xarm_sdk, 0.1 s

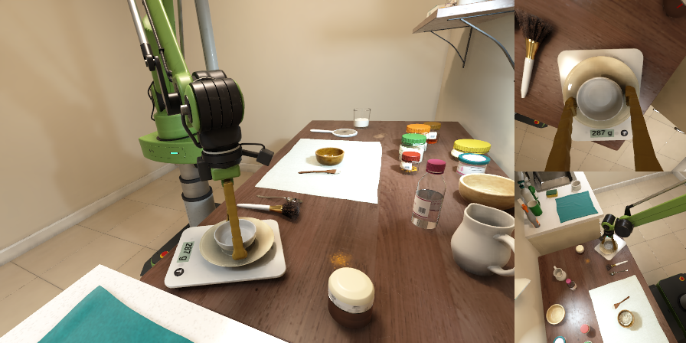R 569 616 45, 0 0 -100, 79 62 0, 96. Camera 900 858 357, -81 -43 -40, -43 90 -10
arm.set_servo_cartesian([569.0, 615.9, 45.5, 179.7, 0.1, 128.2])
arm.set_gripper_position(850)

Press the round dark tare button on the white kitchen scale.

arm.set_servo_cartesian([569.0, 615.9, 45.9, 179.7, 0.1, 128.1])
